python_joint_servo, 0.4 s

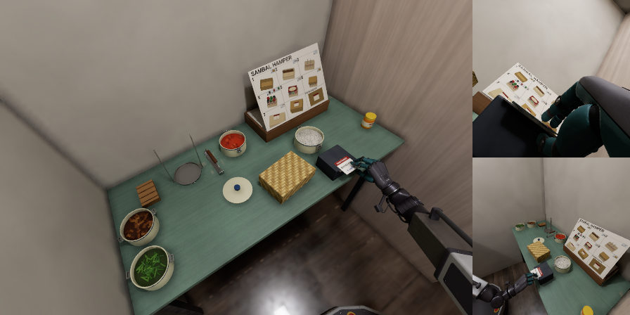R joints 60 58 154 128 -61 -137, 540 -517 77, 87 -25 -43, 42 -12 90, 16, tips 15 32 122, 24 63 123, 6 63 123, -9 32 78, -18 33 70. Torso joints 699. Base. Camera 476 166 847, 49 -40 -77, -72 -69 -11
arm.servo_j([1.053, 1.015, 0.154, 2.231, -1.056, -2.392])
arm.gripper.move(0.016)
arm.move_thumb(0.015, 0.032, 0.122)
arm.move_index(0.024, 0.063, 0.123)
arm.move_middle(0.006, 0.063, 0.123)
arm.move_ring(-0.009, 0.032, 0.078)
arm.move_little(-0.018, 0.033, 0.070)
torso.move(0.699)
base.move(0.000, 0.000, 0.000)

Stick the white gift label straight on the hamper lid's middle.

arm.servo_j([1.053, 1.015, 0.154, 2.233, -1.057, -2.392])
arm.gripper.move(0.005)
arm.move_thumb(0.015, 0.037, 0.122)
arm.move_index(0.024, 0.058, 0.122)
arm.move_middle(0.006, 0.057, 0.123)
arm.move_ring(-0.009, 0.031, 0.078)
arm.move_little(-0.018, 0.032, 0.070)
